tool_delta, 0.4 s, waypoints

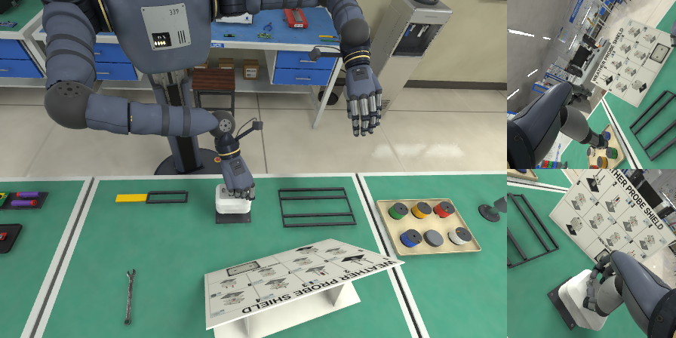R 16 627 372, 0 100 0, 49 0 -87, 9, tips 15 29 107, 19 60 109, 7 45 64, -10 42 56, -22 41 52. L 302 417 477, 27 90 -33, 15 30 94, 92, tips 15 6 124, 21 -101 125, 4 -100 126, -12 -101 122, -27 -97 106. Camera 763, 6 80 59, 100 -8 0

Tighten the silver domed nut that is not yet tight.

R500500500500500497499t502502499i499503499m500498510r500498506l500499506 L500500500500500501499t500500500i500500500m500500500r500500500l499497499
